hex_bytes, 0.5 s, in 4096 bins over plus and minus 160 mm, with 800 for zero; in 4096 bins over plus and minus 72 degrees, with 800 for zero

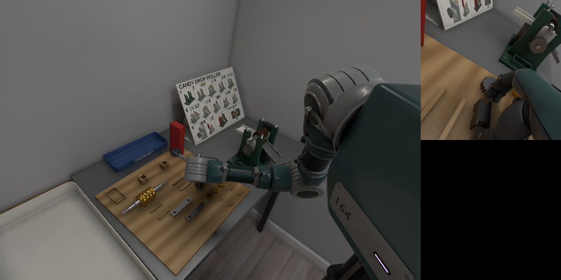R 43 663 616, -9 98 18, 59 -9 80, 49, tips 15 15 124, 23 78 125, 6 78 125, -10 40 63, -22 40 56. Base. Camera 703, 6 60 80, 99 -11 0

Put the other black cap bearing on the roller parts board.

82B8107378008008007FD7FF80E8008008008008008008008018028218047F7825800800800
